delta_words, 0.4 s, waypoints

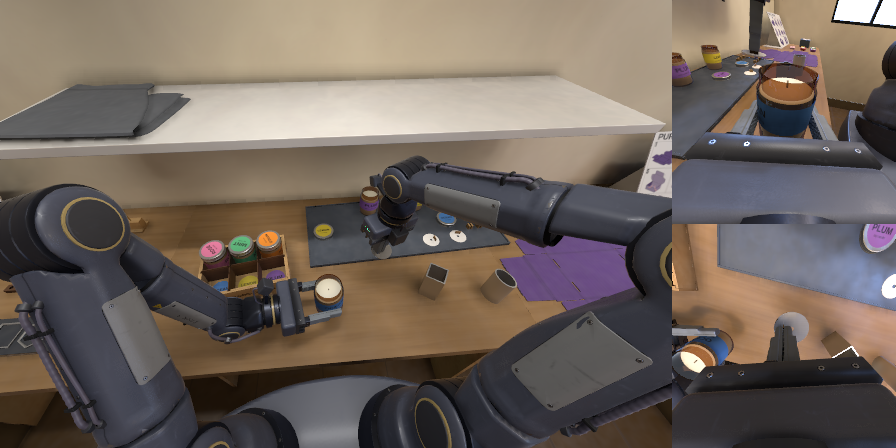R 107 474 370, -8 99 11, 90 2 43, 0. L -11 532 267, 95 14 28, 28 0 -96, 65. Base. Head -8 46. Camera 635, 0 73 69, 100 0 0

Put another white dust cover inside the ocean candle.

R left 106 up 44 near 96 tipaway 5 ccw 10 tipleft 2 close 1 L up 1 tipaway 0 close 10 B500500500 E501500
